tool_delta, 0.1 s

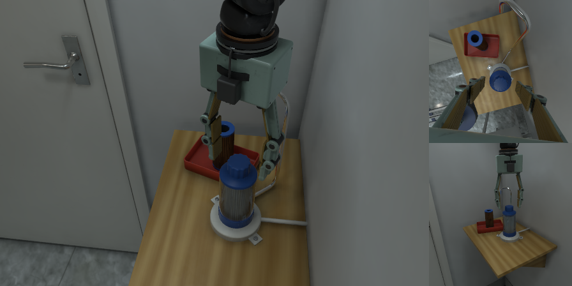R 47 505 489, 0 100 0, 86 0 -51, 94. Camera 711, 0 69 72, 100 0 0

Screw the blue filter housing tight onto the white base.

R492495459498504500507
